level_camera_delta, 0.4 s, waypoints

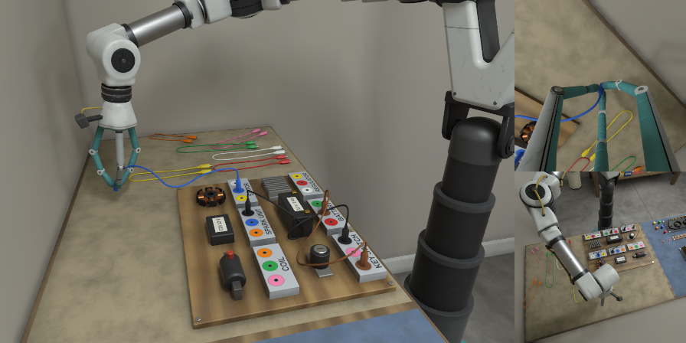R -323 423 795, -15 99 1, -40 -7 91, 7, tips 0 -7 198, 12 4 199, -5 8 199. Base. Camera 474, 0 44 90, 100 0 0

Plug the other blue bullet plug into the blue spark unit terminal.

R502495500500500500493t500513495i483492493m514487493 B500500500
